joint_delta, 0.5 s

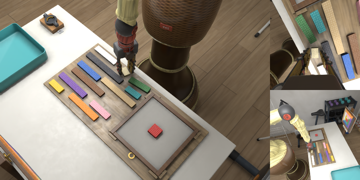R joints 13 27 47 101 -2 5 -62, 436 -91 40, 0 0 -100, 78 -63 1, 38. Torso joints 376. Base. Camera 1104 232 1093, -48 -19 -86, -42 91 3

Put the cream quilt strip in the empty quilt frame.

R499505503495494496507485 B500500500
